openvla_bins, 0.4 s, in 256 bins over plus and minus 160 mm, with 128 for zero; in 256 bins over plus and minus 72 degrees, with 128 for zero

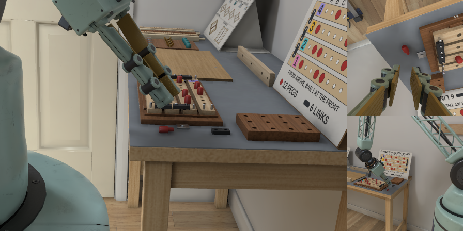R -19 -47 899, 59 79 16, 34 -42 84, 24. Camera 327, 6 -95 -32

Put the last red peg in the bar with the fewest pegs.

123 133 130 117 101 92 35
